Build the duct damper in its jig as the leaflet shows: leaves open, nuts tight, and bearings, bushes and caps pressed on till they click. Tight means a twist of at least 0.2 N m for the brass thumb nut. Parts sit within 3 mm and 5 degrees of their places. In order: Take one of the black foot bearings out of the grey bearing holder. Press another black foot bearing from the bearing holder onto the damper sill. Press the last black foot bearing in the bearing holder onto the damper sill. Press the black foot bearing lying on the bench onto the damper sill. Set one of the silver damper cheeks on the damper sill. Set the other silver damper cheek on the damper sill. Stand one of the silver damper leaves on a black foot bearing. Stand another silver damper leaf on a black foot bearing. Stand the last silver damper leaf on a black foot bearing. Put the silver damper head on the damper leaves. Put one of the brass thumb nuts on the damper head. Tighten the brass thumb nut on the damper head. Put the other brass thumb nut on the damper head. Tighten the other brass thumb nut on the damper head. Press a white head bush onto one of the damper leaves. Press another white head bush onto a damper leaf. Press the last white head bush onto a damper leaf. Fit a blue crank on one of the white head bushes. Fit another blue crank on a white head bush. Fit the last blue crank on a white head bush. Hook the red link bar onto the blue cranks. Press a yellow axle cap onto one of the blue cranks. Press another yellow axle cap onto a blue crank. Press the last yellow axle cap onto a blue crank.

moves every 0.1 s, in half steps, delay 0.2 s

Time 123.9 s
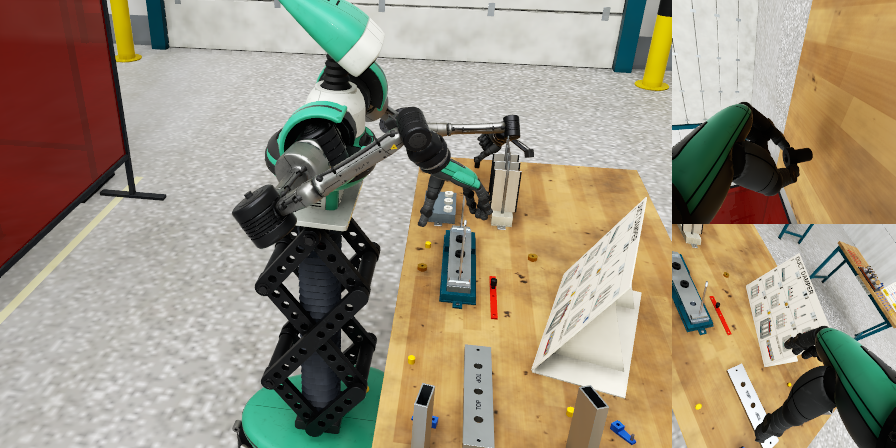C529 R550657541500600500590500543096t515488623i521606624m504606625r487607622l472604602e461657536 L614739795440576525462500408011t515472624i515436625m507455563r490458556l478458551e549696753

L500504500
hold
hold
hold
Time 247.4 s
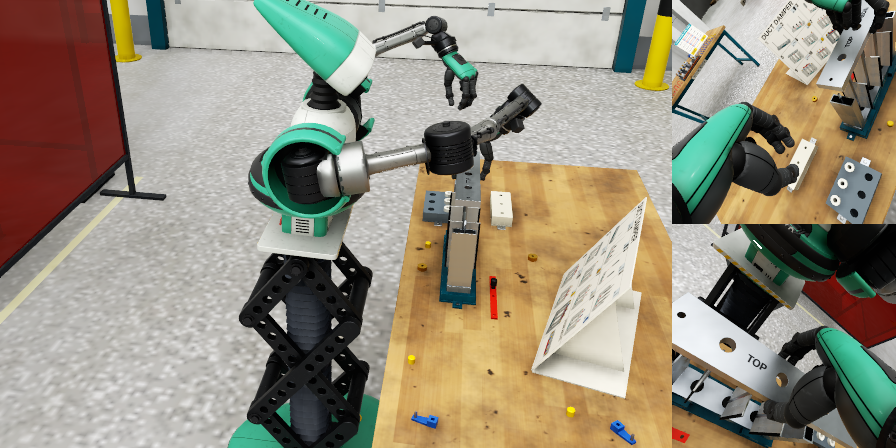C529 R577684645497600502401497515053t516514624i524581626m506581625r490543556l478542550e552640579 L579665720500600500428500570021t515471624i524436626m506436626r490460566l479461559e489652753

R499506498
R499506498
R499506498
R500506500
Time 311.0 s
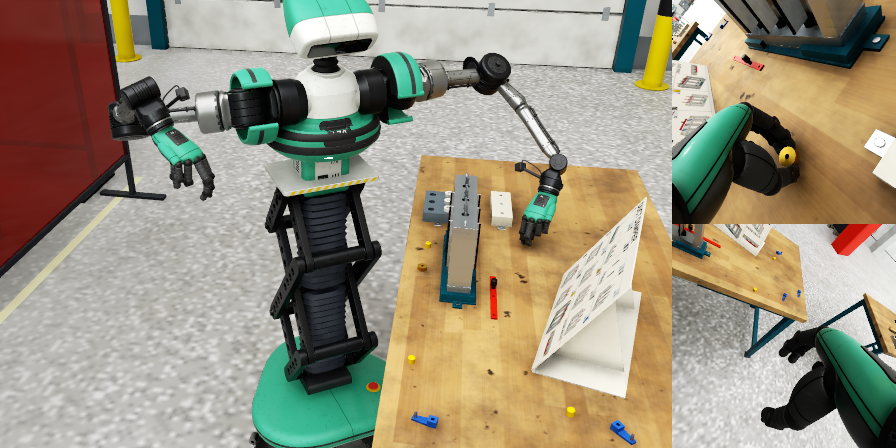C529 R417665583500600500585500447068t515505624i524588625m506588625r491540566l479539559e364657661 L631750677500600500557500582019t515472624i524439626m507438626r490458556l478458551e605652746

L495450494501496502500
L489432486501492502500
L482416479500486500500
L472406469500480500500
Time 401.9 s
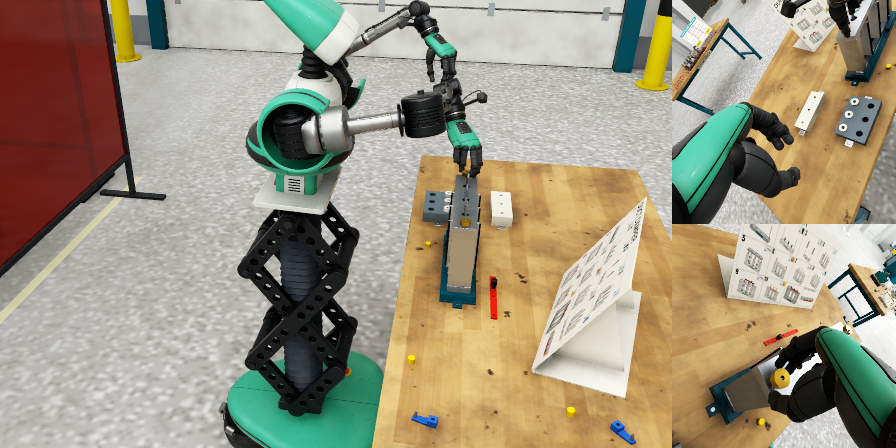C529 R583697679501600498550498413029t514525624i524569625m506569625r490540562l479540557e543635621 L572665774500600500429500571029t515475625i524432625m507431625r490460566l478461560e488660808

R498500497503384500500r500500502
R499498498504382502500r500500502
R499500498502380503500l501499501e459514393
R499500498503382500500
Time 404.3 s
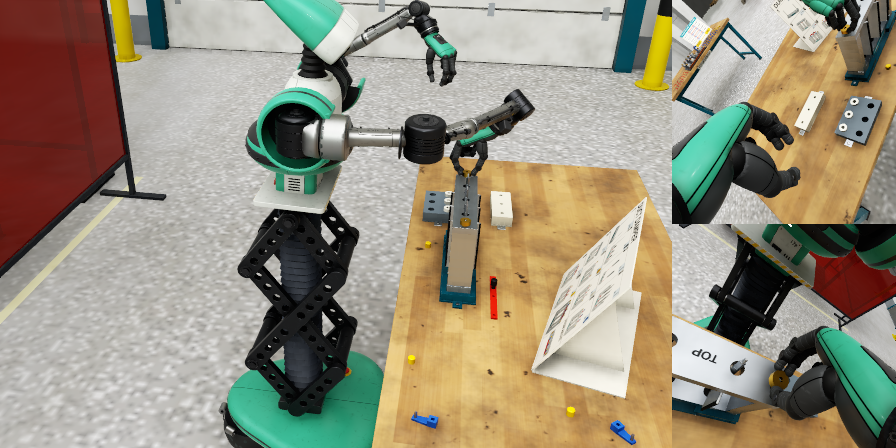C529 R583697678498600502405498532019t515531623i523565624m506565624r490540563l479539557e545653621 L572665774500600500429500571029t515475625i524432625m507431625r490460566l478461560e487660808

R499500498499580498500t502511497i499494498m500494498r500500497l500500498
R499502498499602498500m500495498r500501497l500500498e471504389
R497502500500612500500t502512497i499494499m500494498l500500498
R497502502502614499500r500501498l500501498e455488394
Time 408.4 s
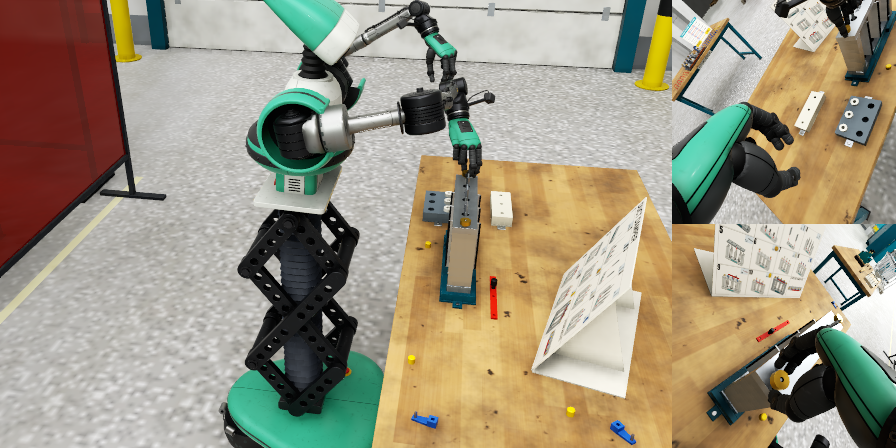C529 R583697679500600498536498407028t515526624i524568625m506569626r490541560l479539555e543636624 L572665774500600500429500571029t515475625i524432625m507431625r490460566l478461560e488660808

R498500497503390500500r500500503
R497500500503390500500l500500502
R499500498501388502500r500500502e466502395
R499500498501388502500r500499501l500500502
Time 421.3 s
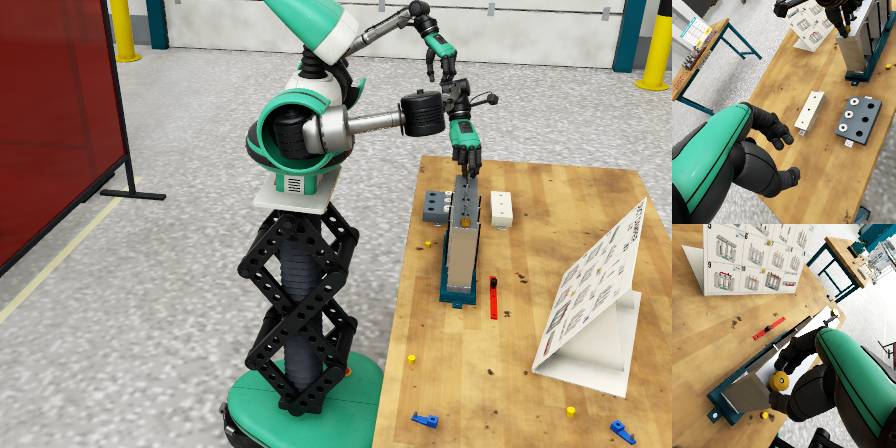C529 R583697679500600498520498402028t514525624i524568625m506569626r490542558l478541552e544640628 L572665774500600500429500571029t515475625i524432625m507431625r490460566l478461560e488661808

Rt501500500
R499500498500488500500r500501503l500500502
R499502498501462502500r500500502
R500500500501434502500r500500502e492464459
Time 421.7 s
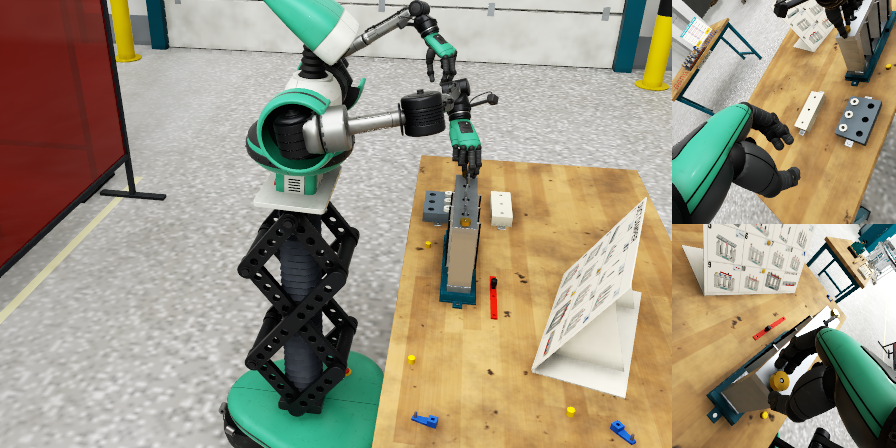C529 R583697679500600498523498403029t515525624i524568625m506569626r490541564l478539556e544640627 L572665774500600500429500571029t515475625i524432625m507431625r490460566l478461560e488661808

R499498498503408500500l501500502e483442440
R498500497503394500500r500499501
R498500497501390502500
R499500498501388502500l500500501
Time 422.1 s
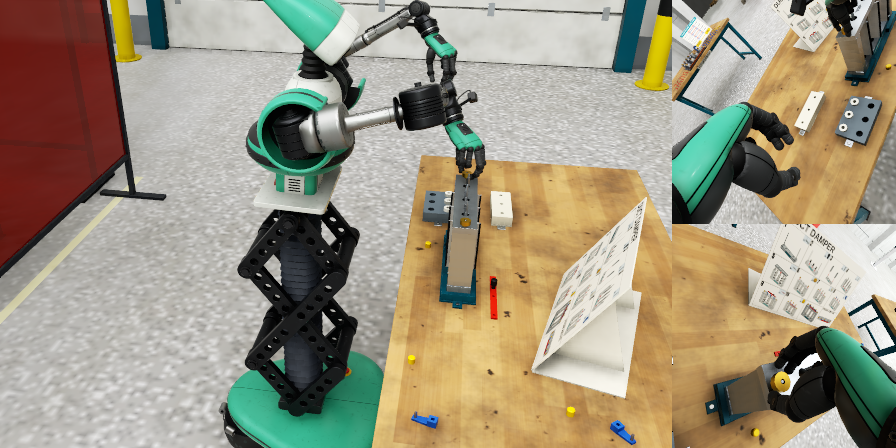C529 R583698679501600498582498442029t515525624i524569625m506569626r490540566l479539559e541631615 L571665774500600500429500571029t515475625i524432625m507431625r490460566l478461560e488661808

R499500498503388500500
R499500498503388500500e461514399
R499500498503388500500
R499500498503394500500
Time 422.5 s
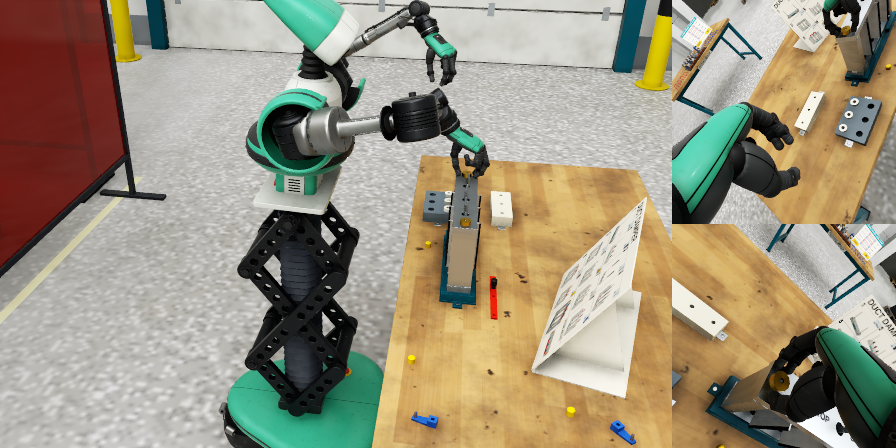C529 R583698678501600499599499511029t515525624i524569625m506569626r490540566l479539559e535633594 L572665774500600500429500571029t515475625i524432625m507431625r490460566l478461560e488661808

R499502498504406502500
R502500499504414502500
R503498498504418502500
R503500498502420503500e506536498
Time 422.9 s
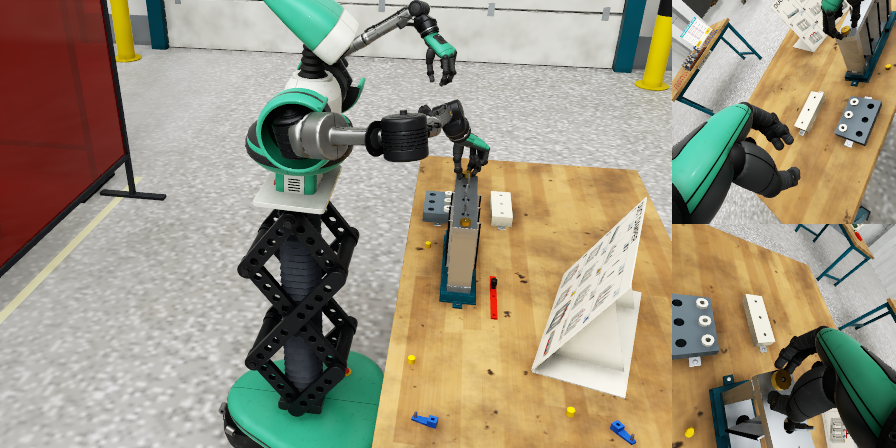C529 R583698678502600500561499579029t515525624i524569625m506569626r490540566l479539559e530638583 L571665774500600500429500571029t515475625i524432625m507431625r490460566l478461560e488661808

R502500499502418503500
R500498500501410502500
R502500499503402500500e536548548
R502500499502394503500
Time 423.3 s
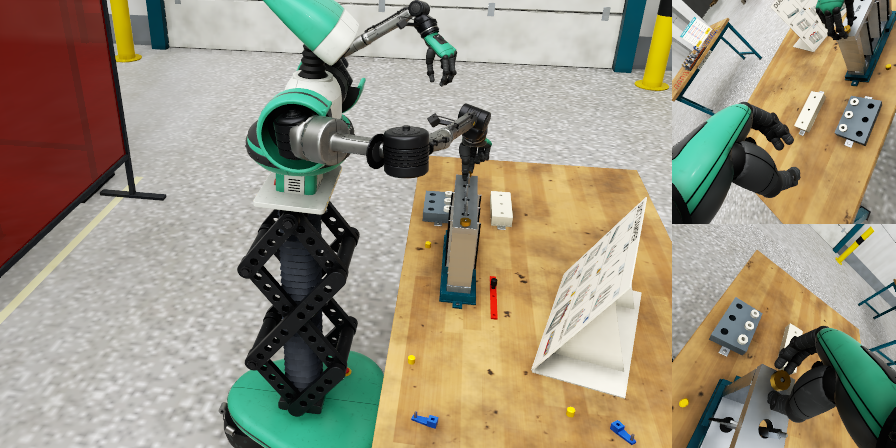C529 R583697678501600501512499599029t515525624i524569625m506569626r490540566l479539559e533648585 L571665774500600500429500571029t515475625i524432625m507431625r490460566l478461560e488661808

R502500499502390503500e546524591
R503498500501388502500
R501498502501388502500t500501500i500499500m500498499
R500498500500404503500t500507500i500494500m500494499
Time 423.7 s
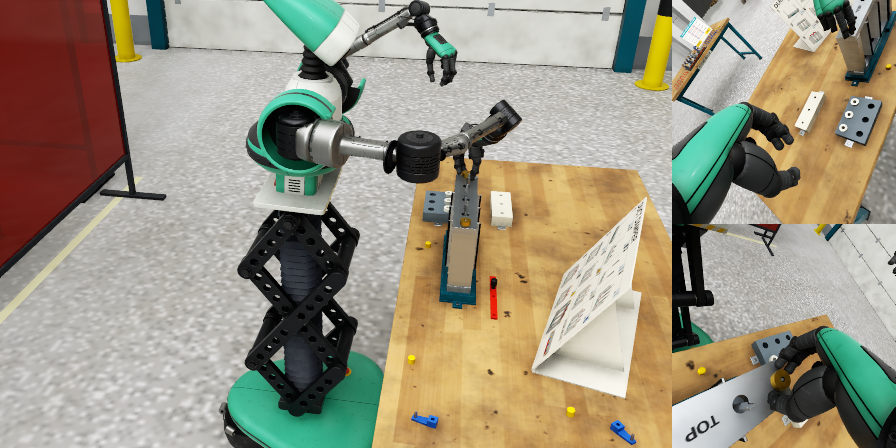C529 R583697677500600502438498578029t515525624i524569625m506569626r490540566l479539559e541653602 L572665774500600500429500571029t515475625i524432625m507431625r490460566l478461560e488660808

R500498500498426501500t500510500i500490500m500495500e515488586
R500498497497456500500t500504500i500496500m500496500
R499500498497482500500t500500499m500501500
Rt500506498i499497499m500498499
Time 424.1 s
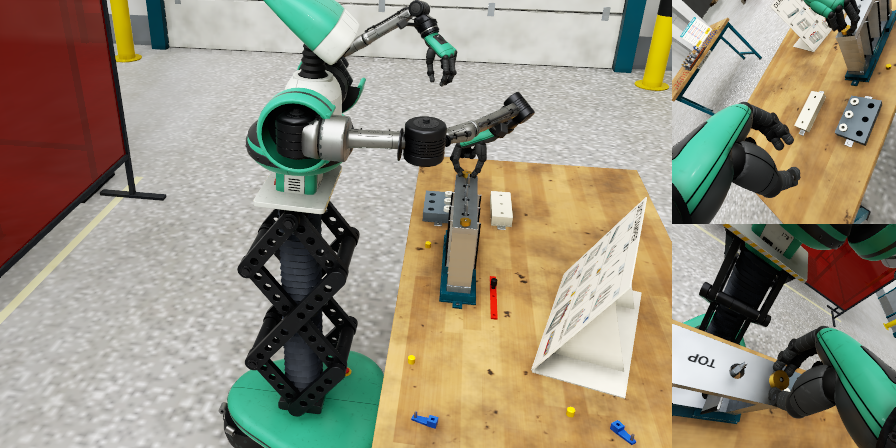C529 R583697678498600502406498534020t515529625i524563626m506565625r490540566l479539559e545652620 L572665774500600500429500571029t515475625i524432625m507431625r490460566l478461560e488660808

R499500498497502500500t501512497i499495499m500496499r500500497l500500497
R499500498497522500500t501515496i499493498m500494498l501500497
R500500500499546498500m500494498r500500497
R497500500500574500500t501514496i499493498m500493498r500500497l501501498e486506418
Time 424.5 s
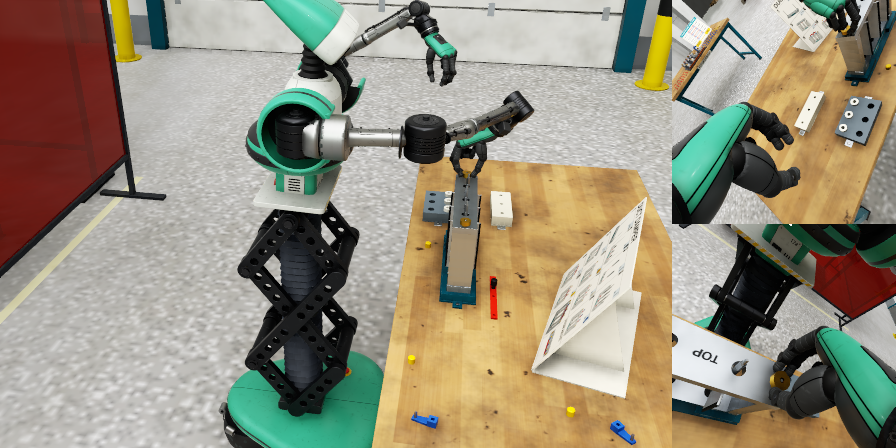C529 R583698678499600501407498538018t515530624i524562625m506564625r490540564l479539557e545652619 L572665774500600500429500571029t515475625i524432625m507431625r490460566l478461560e488661808

R497502500500598500500l500500498
R498502501499610498500t502514496r500500497l500500498e462496386
R498502501499612498500m499493497r500500497l500500498
R498502501500612497500e453472408
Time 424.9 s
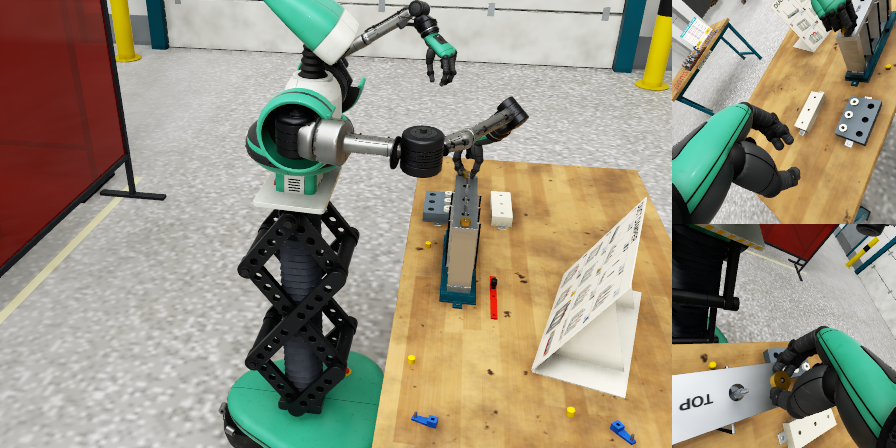C529 R583697678500600501459499591017t514531624i524561625m507564625r490540560l479540554e540653599 L571665774500600500429500571029t515475625i524432625m507431625r490460566l478461560e488660808

R500504503500612497500r500501498l500501498e456448428
R500502503502602499500e465430454
R500502503502588499500
R501502502499580498500t503515496i499495498m500494498r500501499l500501499
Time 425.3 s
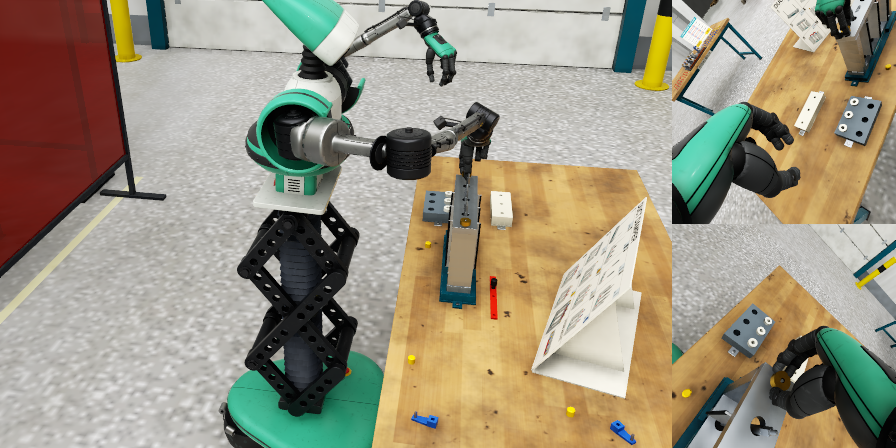C529 R583697678501600501527498596017t514530624i524561625m506563624r490540558l479541552e531643584 L571665774500600500429500571029t515475625i524432625m507431625r490460566l478461560e488661808

R500504500499578498500
R500504500499578498500e502470516
R503502500499580498500r499501499e516510518
R503502500497594500500e530520533
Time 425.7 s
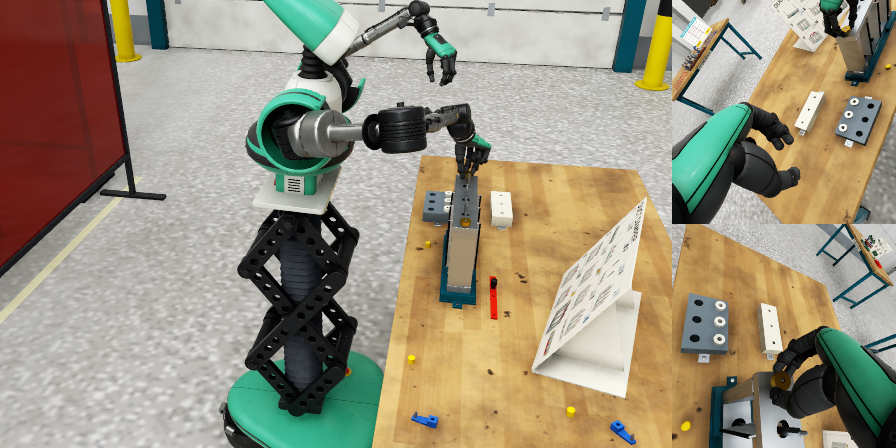C529 R582697678502600501575498566017t514531624i524562625m506564625r490541557l478542551e529632585 L571665774500600500429500571029t515475625i524432625m507431625r490460566l478461560e488661808

R503502500497608500500
R503502500497612500500
R503500500496614498500e540488600
R503500500496614498500
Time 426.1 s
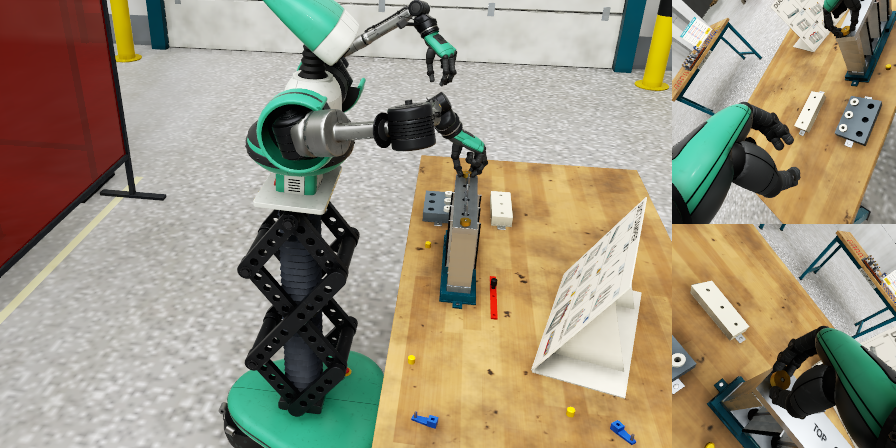C529 R583698679501600501599499488017t515531624i524562625m506564625r490542556l478542551e536633596 L571665774500600500429500571029t515475625i524432625m507431625r490460566l478461560e488661808

R502500499496614498500e529498611
R502500499496614501500e520504603
R500500500496610501500e518532587
R500500500497592500500e515548564
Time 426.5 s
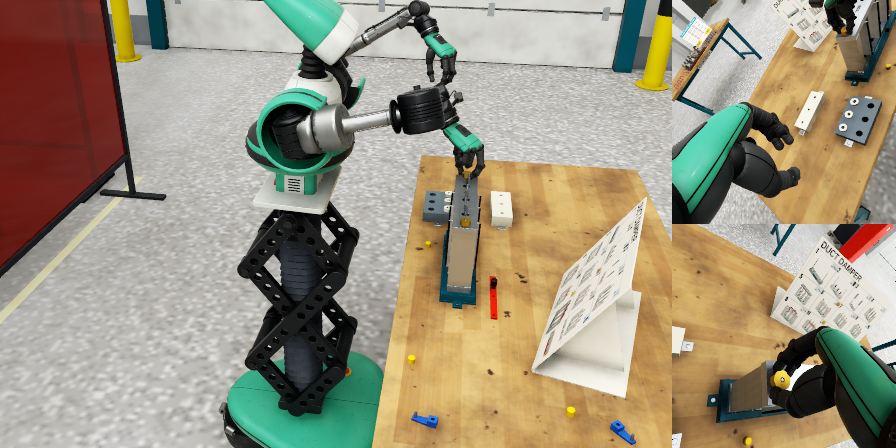C529 R583698679501600499558499419017t515531624i524562625m506564625r490542556l478542551e542633618 L571665774500600500429500571029t515475625i524432625m507431625r490460566l478461560e488661808

R500500500498568501500
R497500500498538501500
hold
R497500500500502500500
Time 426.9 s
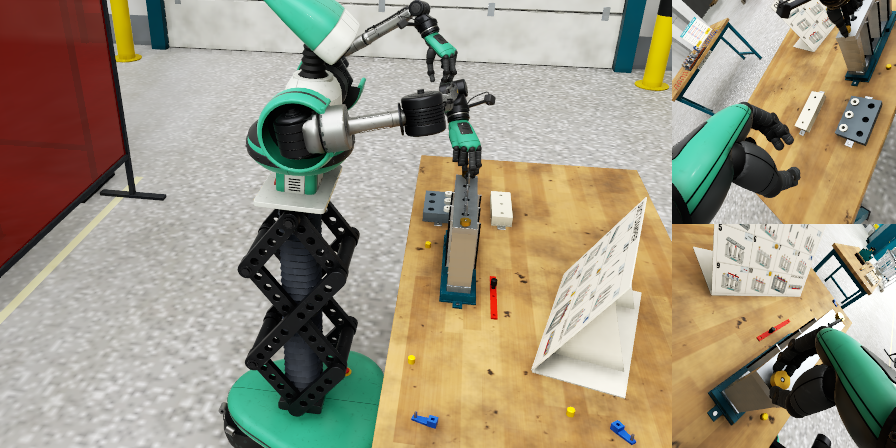C529 R583698679500600498520498402017t515531624i524562625m506564625r490542556l478542551e544640628 L572665774500600500429500571029t515475625i524432625m507431625r490460566l478461560e488660808

hold
Rt502510497i499495499m500494498r500501499
Rt501503499i500498499m500498499r500501500
Rt500499500i500501500m500501500r500499500
Rt500499500i500501500m500501500r500499500
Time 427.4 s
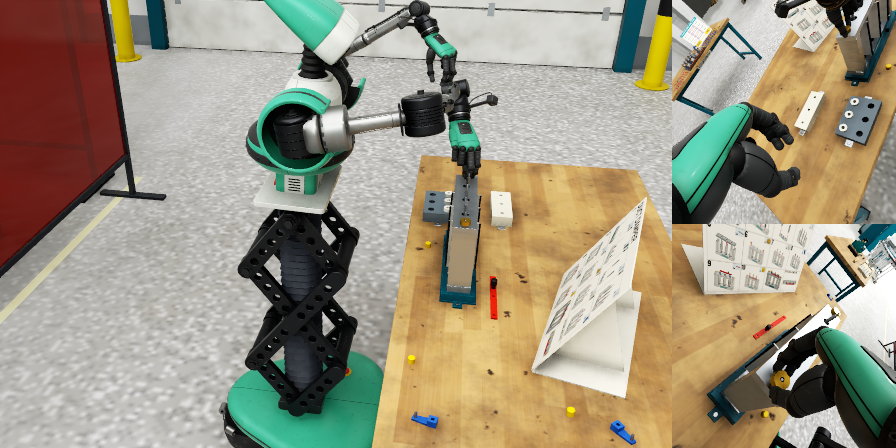C529 R583698679500600498519498402018t516531624i524563625m506564625r490542556l478542551e544640628 L572665774500600500429500571029t515475625i524432625m507431625r490460566l478461560e488660808

Rt500499500i500502500m500502500
Rt500498500i500502500m500502500
Rt499496500i500503500m500503500
Rm500502500
R500498500i499502500r500499504l500500502
Rt500499500l500499503
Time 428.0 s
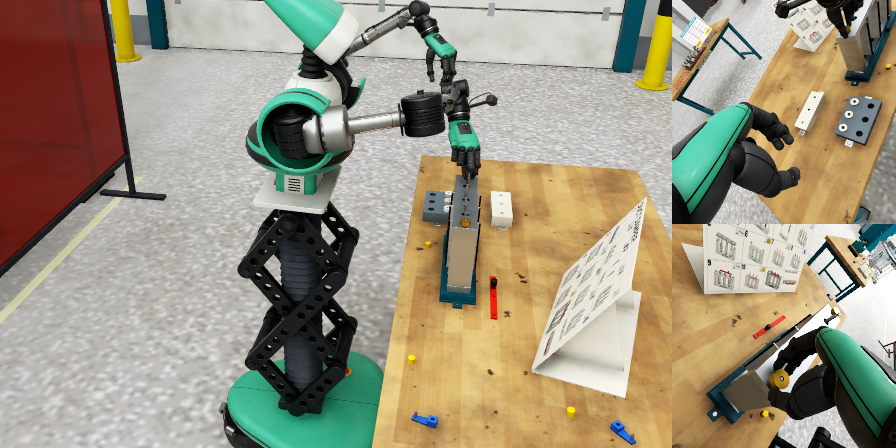C529 R583698679500600498519498402026t515527624i525567625m506568625r490542556l478542551e544640628 L572665774500600500429500571029t515475625i524432625m507431625r490460566l478461560e488660808

Rr500499507l501497504
Ri500501500l501498505
R500500500500496500500r500500504l500500503
R500500500500476500500r500500502l500500503
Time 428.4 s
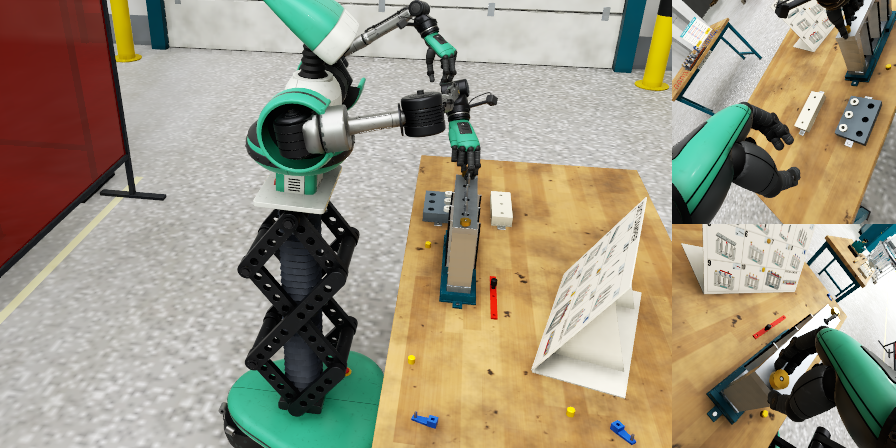C529 R583698679500600498519498402028t515525624i524568625m506569625r490540562l478539555e544640628 L572665774500600500429500571029t515475625i524432625m507431625r490460566l478461560e488660808

R500500500500448500500r500500502
R500498497501420502500e487450450
R499498496501400502500e480442430
R498498497501390502500
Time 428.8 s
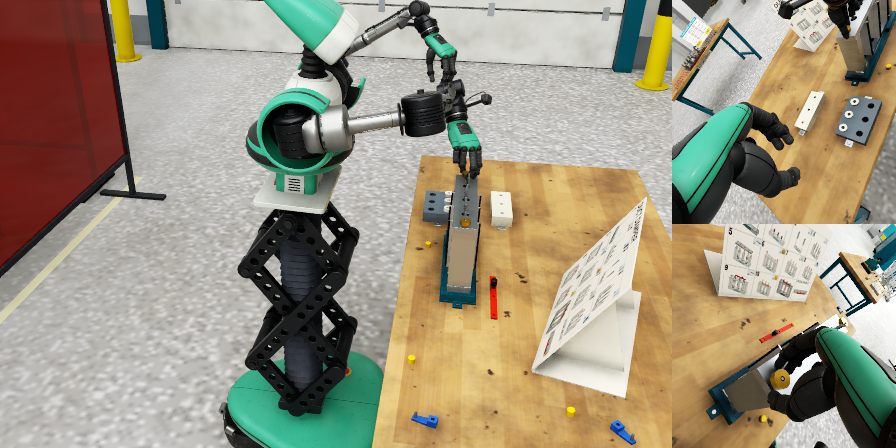C529 R583698679500600498553498415029t515525624i524569625m506569625r490540566l478539559e543635622 L572665774500600500429500571029t515475625i524432625m507431625r490460566l478461560e488661808

R496500498503388500500
R499500498503390500500
R499500498503390500500
R499500498501388502500e461518404
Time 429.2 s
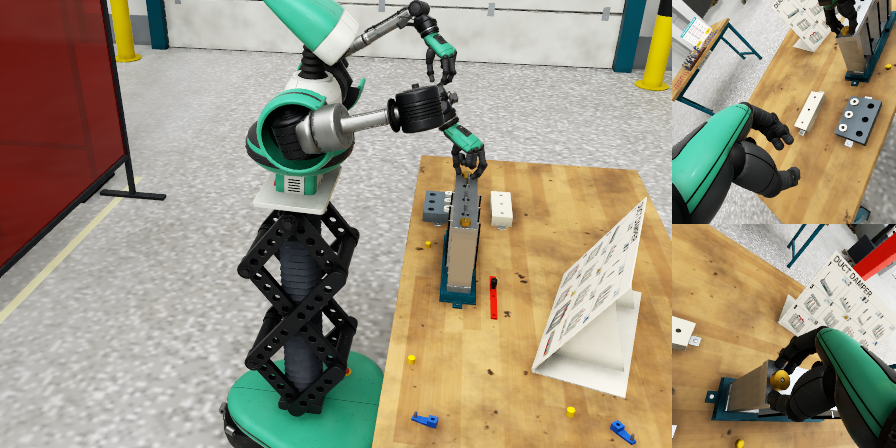C529 R583698679501600499596498471029t515525624i524569625m506569625r490540566l478539559e538631602 L571665774500600500429500571029t515475625i524432625m507431625r490460566l478461560e488661808

R499500498502390503500
R500500500504400502500
R502498499504410502500e480526460
R503498498504416502500
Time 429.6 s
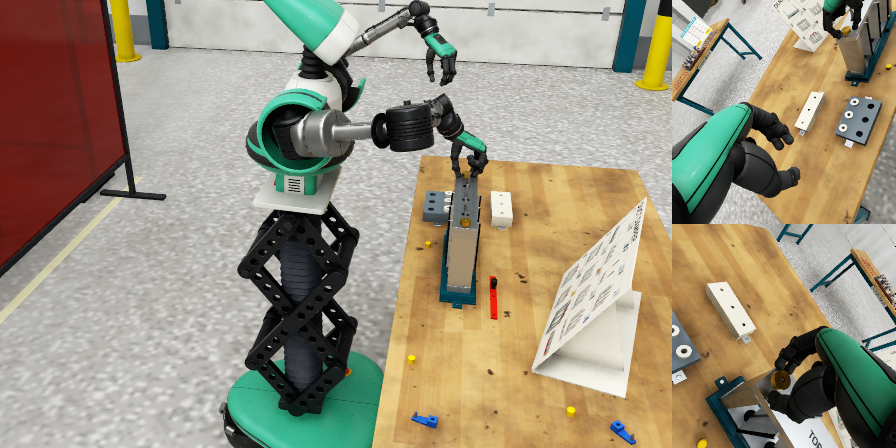C529 R582698678501600499587499549029t515525624i524569625m506569625r490540566l478539559e531636586 L571665774500600500429500571029t515475625i524432625m507431625r490460566l478461560e488661808

R504500499504418502500
R502502499504420502500e511540504
R502500499502416503500
R502498499501406502500
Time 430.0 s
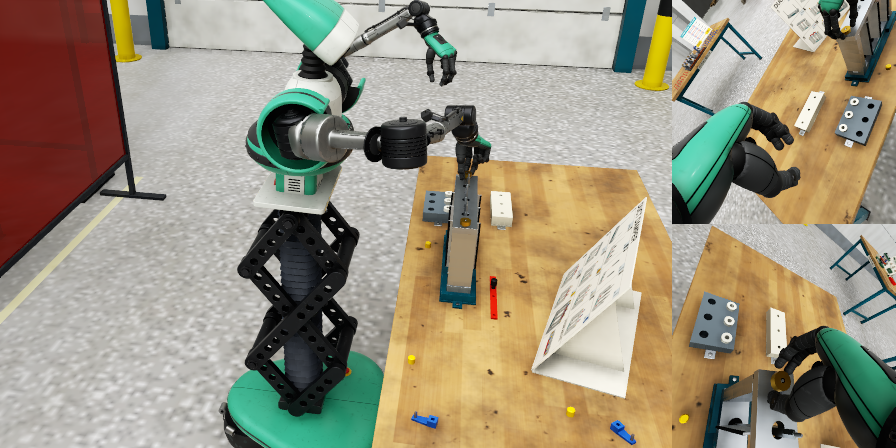C529 R583698678501600501542499591029t515525624i524569625m506569625r490540566l478539559e531643583 L571665774500600500429500571029t515475625i524432625m507431625r490460566l478461560e488661808

R502500499501398502500
R502498499503392500500e543532578
R502498499502388503500
R503498500500386503500
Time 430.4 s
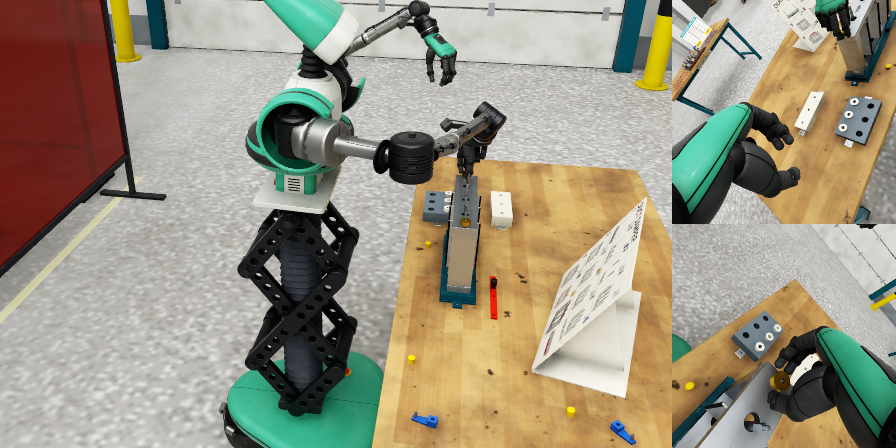C529 R583697678501600501474499597029t515525624i524569625m506569625r490540566l478539559e538652594 L571665774500600500429500571029t515475625i524432625m507431625r490460566l478461560e488660808

R503498500500394503500t500504500i500496500m500496500e531494617
R500498500498414501500t500505500i500490500m500490500
R499496498498440501500i500495500m500495500
R500498497497470500500t500499500i500498500m500498500
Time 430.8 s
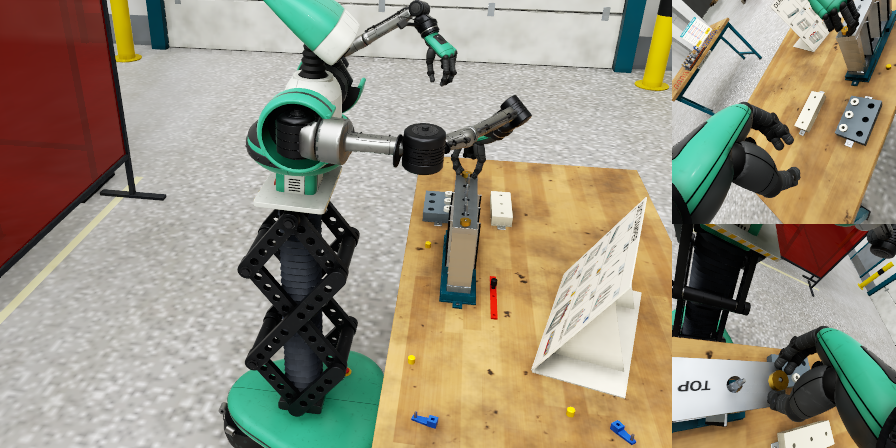C529 R583697678498600503414497550024t515527624i524566625m506567625r490540566l478539559e544652616 L572665774500600500429500571029t515475625i524432625m507431625r490460566l478461560e488661808

Rt500505499i499498499m500499499r500500499
Rt501510497i499495498m500496498r500500497l501501498
R500500497500510500500t501514496i499493498m500494497
R499500498500534500500i499493498m500494497r500500497l501500497
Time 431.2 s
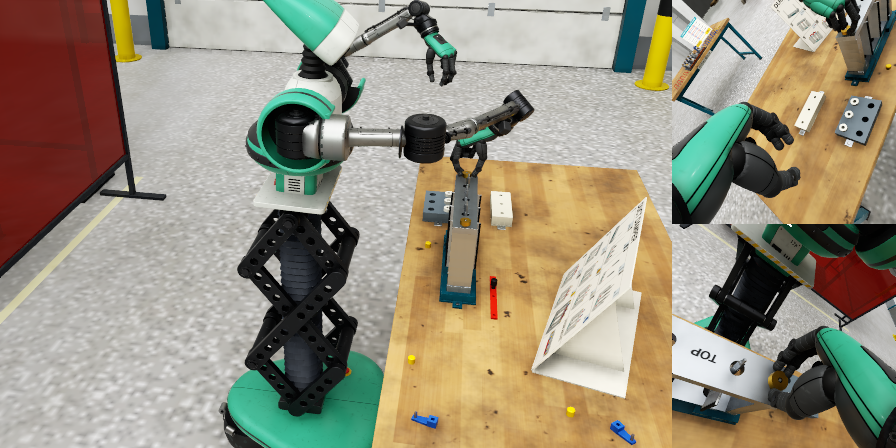C529 R583697678498600501405498532020t515529624i524564626m506563625r490540566l478539559e545652621 L571665774500600500429500571029t515475625i524432625m507431625r490460566l478461560e488661808

R499500498499562498500i499492498m500493498r500500497l500500498e490502430
R499500498497590500500t502513497m499493498r500500497l500500498
R497502500499610498500r500500497l500500498e469498386
R497502500499616498500r500501497l500501498
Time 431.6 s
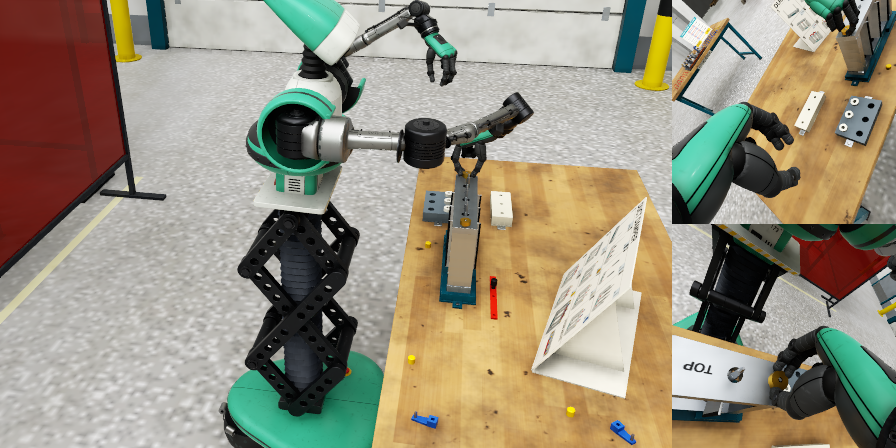C529 R583697678499600501420499560018t515530624i524563625m507563625r490540562l479540556e543653608 L572665774500600500429500571029t515475625i524432625m507431625r490460566l478461560e488661808

R497502500500614500500
R498502501502610499500r500501498l500501498e454466419
R497502502502604499500e458436441
R496502501502592499500 Le500496500
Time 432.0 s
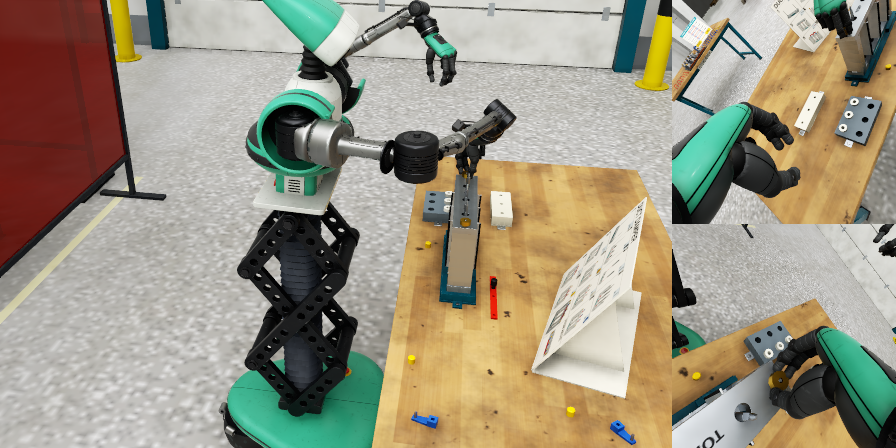C529 R583697678500600501490499600018t514530624i524562625m506562625r490541559l478541553e534649587 L572665774500600500429500571029t515475625i524432625m507431625r490460566l478461560e488661808

R497504502500582500500t503514496m500495498r500501499l500501499
R498504501499578498500
R498504501499578498500e497460512
R497502502499578498500t504514496r499501499e510502513
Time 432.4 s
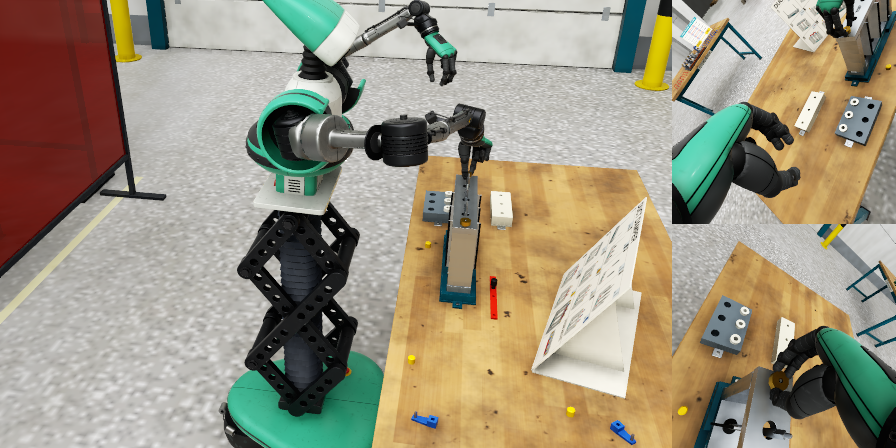C529 R583697678501600501553499585018t514529624i524562625m506562625r490542557l478542552e529634584 L572665774500600500429500571029t515475625i524432625m507431625r490460566l478461560e488661808

R498502501499580498500e521522522
R500502503499594498500
R500502503499604498500
R500500503498594497500
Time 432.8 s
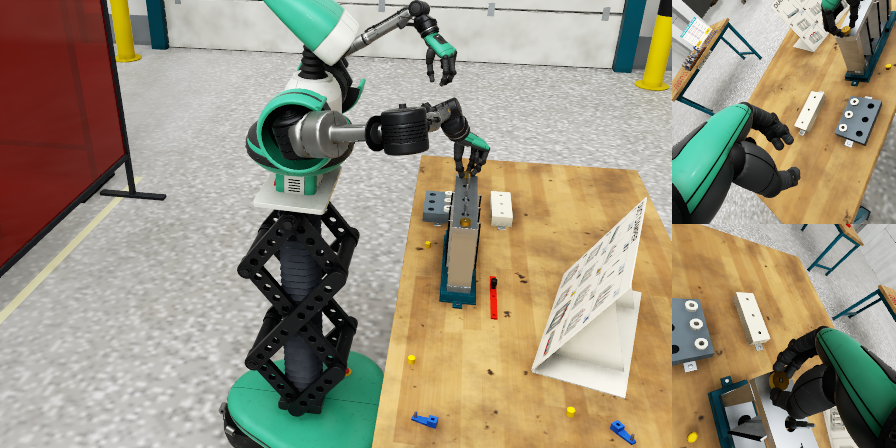C529 R583697678501600501591499541018t514530624i524563625m506562625r490542556l478542551e532634589 L572665774500600500429500571029t515475625i524432625m507431625r490460566l478461560e488661808

R500500503496572498500e527488565
R501500502497540500500
hold
R500500500500504500500
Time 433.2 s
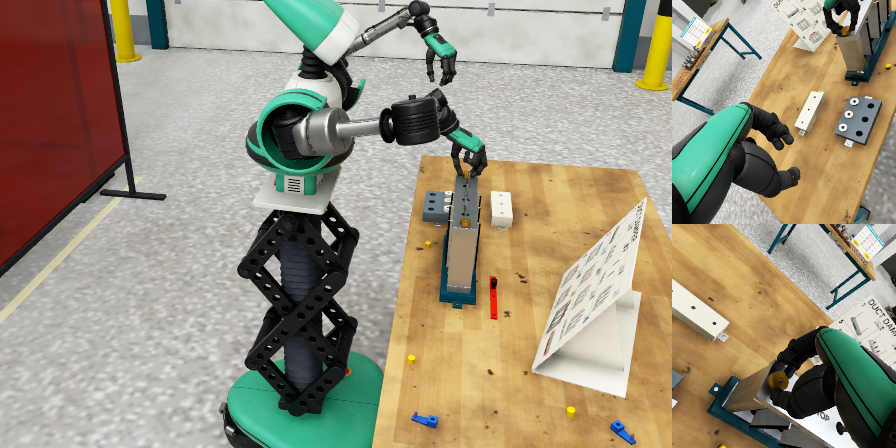C529 R583697678502600499598498481018t513530624i524562625m506563625r489543556l478542551e538632601 L572665774500600500429500571029t515475625i524432625m507431625r490460566l478461560e488661808

Rt506514496m500493497
hold
Rt504510497i499495498m500495498
Rt501504499i499498499m500498499
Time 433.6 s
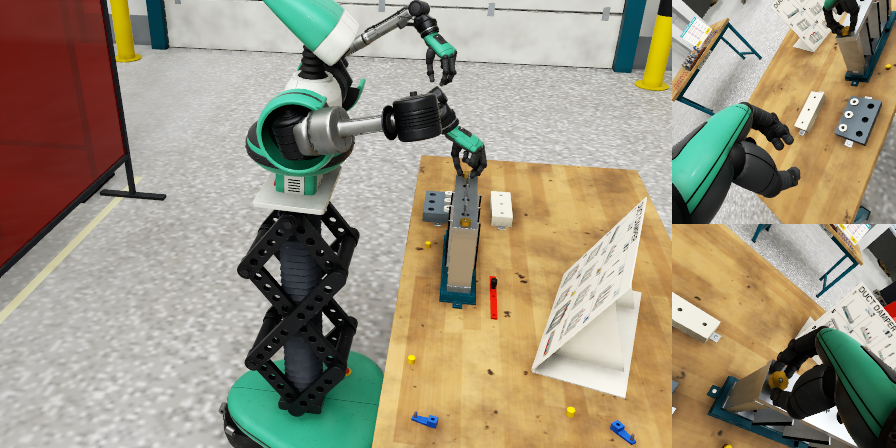C529 R583697678502600499598498479018t514530624i524562625m506563625r489543556l478542551e538632601 L571665774500600500429500571029t515475625i524432625m507431625r490460566l478461560e488661808

Rt499500500i500501500m500501500
Rt500499500i500501500m500502500
Rt500498500i500502500m500502500
Rt501498500i500503500m500502500
Rt501496500i500504500m500503500
R500500500t501498500m500503500r500499502l500499501
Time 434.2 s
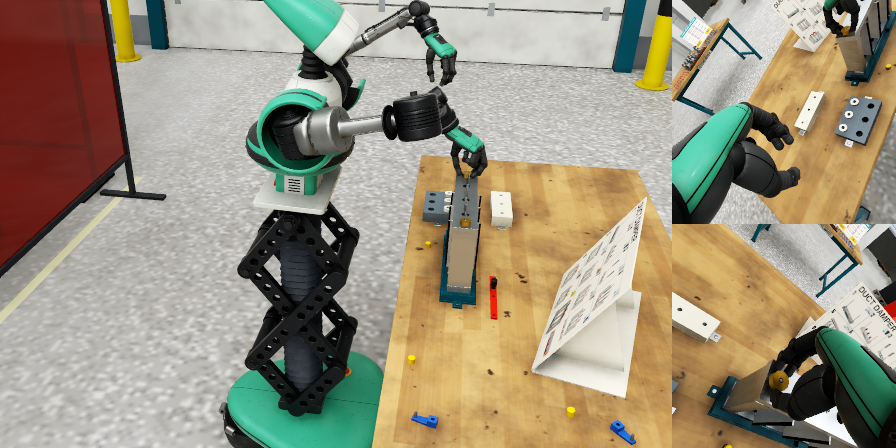C529 R583698678502600499598498479024t513527624i524566625m506566625r489543556l478542551e538632601 L572665774500600500429500571029t515475625i524432625m507431625r490460566l478461560e488661808

Ri500502500r500499504l501497503
Rt501500500l500499503
Rm500501500r500499506l501499505
Rl501499504
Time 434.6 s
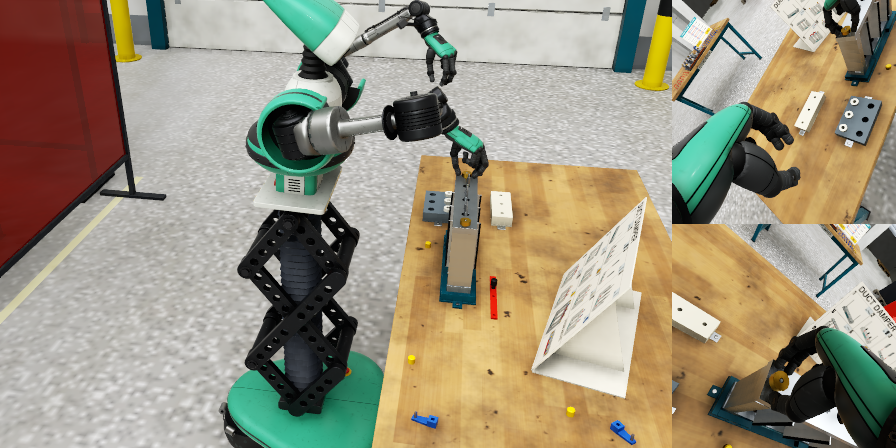C529 R583698678502600499598498479029t514525624i524568625m506568625r490541560l478540554e538632601 L572665774500600500429500571029t515475625i524432625m507431625r490460566l478461560e488661808

R500500500500496500500r500499505l501499504
R500500500500476500500r500500502
R498500501500454500500r500500501
R499500498500442500500r500500501e480504453
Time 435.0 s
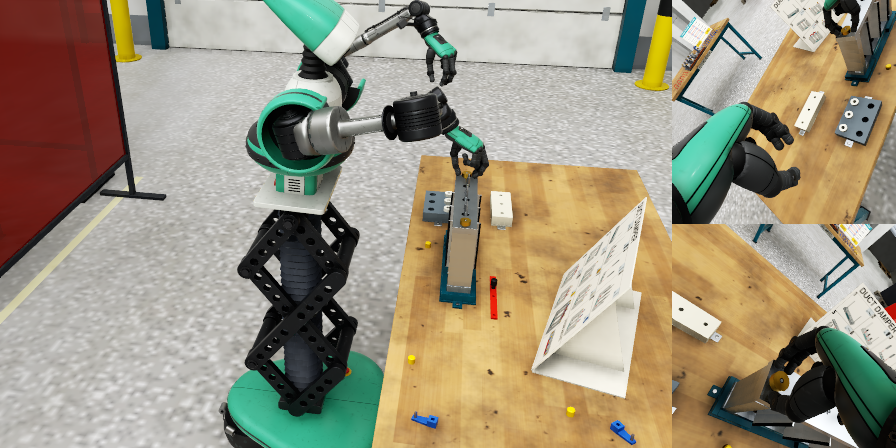C529 R583698679502600499599498486029t515525624i524569625m506569625r490540565l479539559e537633600 L572665774500600500429500571029t515475625i524432625m507431625r490460566l478461560e488661808

R499500498500444500500
R499498498502466499500
R500498500503488500500
hold
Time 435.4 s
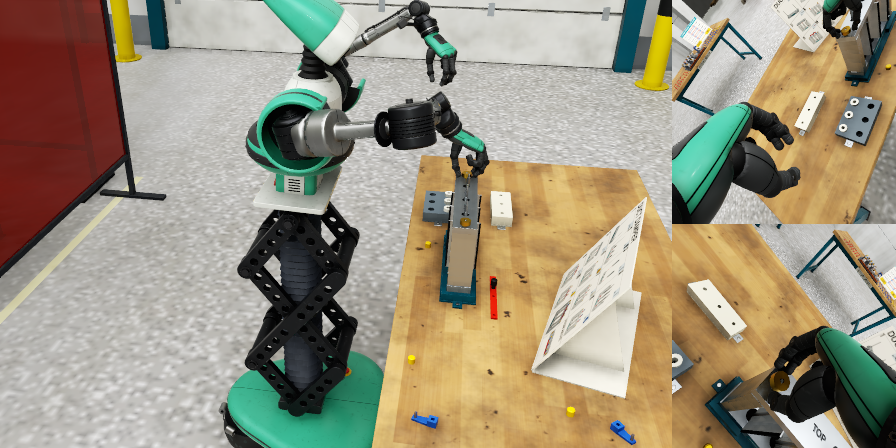C529 R583698678502600499598498522029t515525624i524569625m506569625r490540566l479539559e534634592 L571665774500600500429500571029t515475625i524432625m507431625r490460566l478461560e488661808

hold
Rt500501500i499499500m500498500
R499500498t501506499i499498500m500497499r500500499
R497500500t500501500i500499500m500499500r501500500
R498500501t501506499i500497499m500497499r500500499
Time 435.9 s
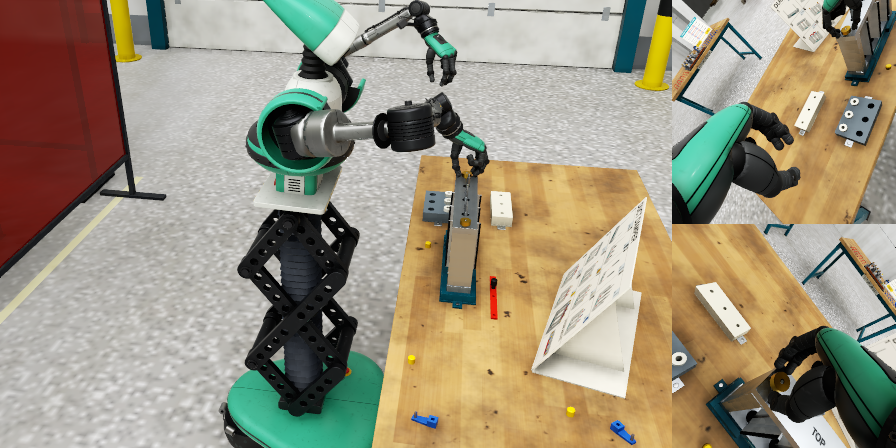C529 R583698679502600500597498523026t515527624i523568625m506567625r490540566l479539559e534634591 L572665774500600500429500571029t515475625i524432625m507431625r490460566l478461560e488661808

Rt500498500i500500501m500501500r500500501
Rt500500501i500499501m500498501
R500500500t500497501i500496501m500496501
Ri500493499
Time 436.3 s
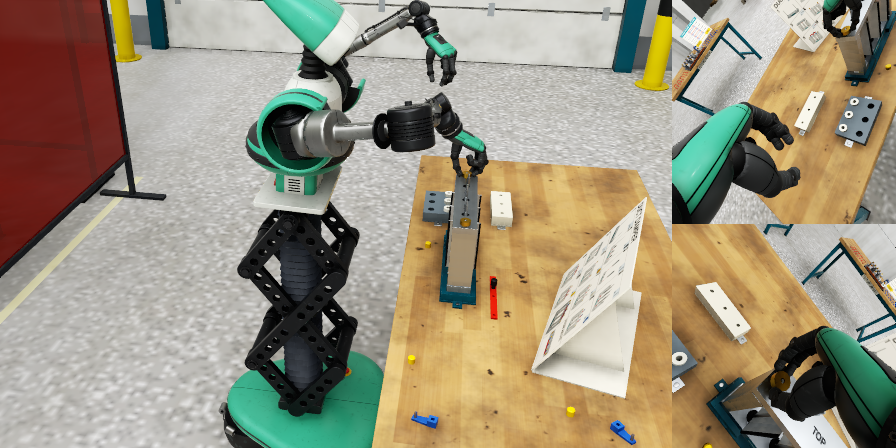C529 R583698679502600500597498523024t515528624i524567626m506567625r490540566l479539559e534634591 L572665774500600500429500571029t515475625i524432625m507431625r490460566l478461560e488661808

Ri500493500m500499500
Ri500494500m500500499r500500499
Rt500506499i500498499m500496498
Rt501515496i499494497m500491497r500500497l500500499
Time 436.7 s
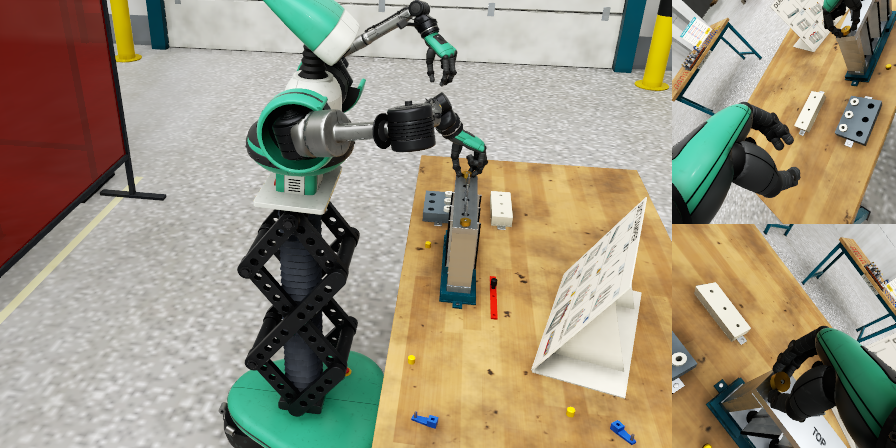C529 R583698679502600500597498523021t515526625i524560626m506565626r490540567l479539559e534634591 L572665774500600500429500571029t515475625i524432625m507431625r490460566l478461560e488661808

Rt502523492i498490495m500488495r500500497l500500497
Rt502521493r500500497l501500497
Rt501515495i498493497m499490496r500500497
Rr500500497l501501498
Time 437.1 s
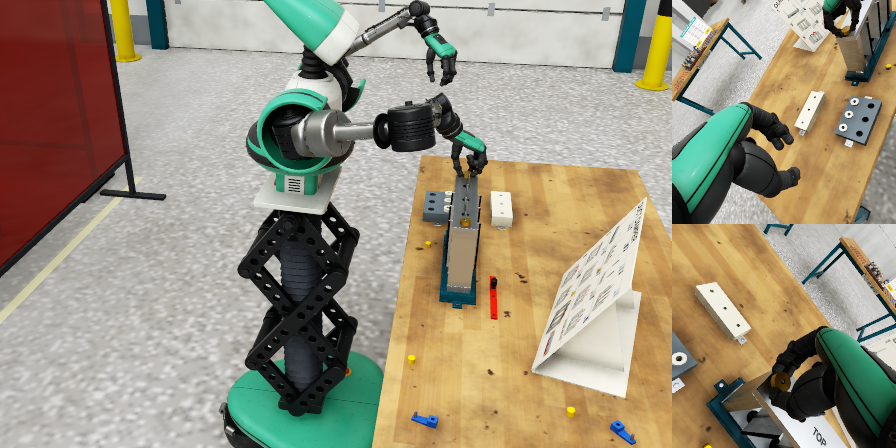C529 R583698679502600500597498523016t516531624i524559625m507563625r490540563l479539557e534634591 L572665774500600500429500571029t515475625i524432625m507431625r490460566l478461560e488661808

Rr500500497l500501498
Rt501516495i499492497r500500497l500500498
Rt502519494i499491497m500488495r500501497l500500498
Rt502521493i498490497m500487495l500501498
